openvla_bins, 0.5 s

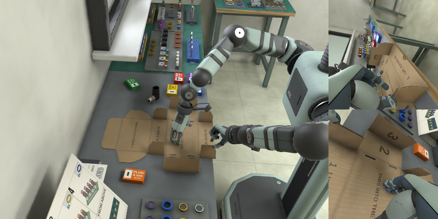R 82 103 1268, 18 53 83, -57 74 -35, 81, tips 13 -10 103, 18 88 104, 4 85 104, -10 90 102. L 189 128 1158, -49 64 59, 12 73 -68, 10, tips 13 -22 104, 14 -53 105, 5 -36 62, -8 -34 55. Base. Camera 936, 3 -75 -66

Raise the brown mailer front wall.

127 130 130 128 128 128 255 128 128 128 128 129 128 128 132 128 128 128 128 127 149 147 128 128 128 43 128 131 129 127 124 129 128 129 129 128 128 128 128 128 128
